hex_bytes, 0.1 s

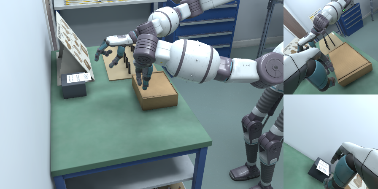R -183 629 1257, -54 83 -14, -80 -56 -22, 37, tips 21 18 153, 22 97 154, 8 54 93. L 5 636 1055, -1 100 4, 24 4 -97, 18, tips 22 -40 152, 33 -78 153, 9 -78 153. Base. Camera 1656, 0 55 84, 100 0 0

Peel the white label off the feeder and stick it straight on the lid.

800800800800800800AF88008008007FD812800800800800800800800800800800E6D80F7857E07F48447FC8008417E6800800800
